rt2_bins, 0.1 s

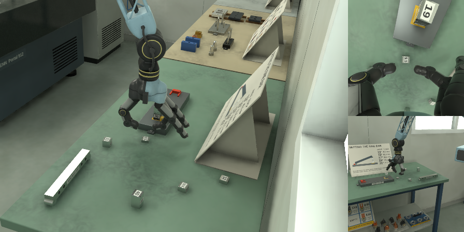R 723 115 51, 0 0 -100, 99 -15 0, 42, tips 0 -36 160, 30 122 159, 0 29 159, -30 122 159. Base. Camera 689 -922 709, 10 86 -51, 99 -7 8

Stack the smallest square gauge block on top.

0 128 128 128 128 128 128 178 128 128 128 128 128 128 128 128 128 128 128 128 128 128 128
